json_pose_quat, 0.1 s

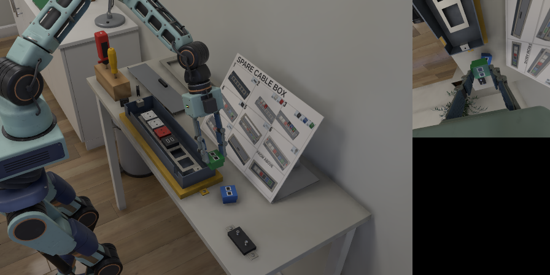R 460 -303 152, 0 -40 -92, 100 -1 0, 44. Base. Camera -25 -1100 974, 39 67 -64, 87 -50 0
{"arm": {"position": [0.460, -0.303, 0.152], "rotation": [0.143, 0.695, 0.690, -0.142], "gripper": 0.044}, "base": [0.000, 0.000, 0.000]}

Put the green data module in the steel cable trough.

{"arm": {"position": [0.447, -0.253, 0.148], "rotation": [0.140, 0.692, 0.693, -0.143], "gripper": 0.034}}
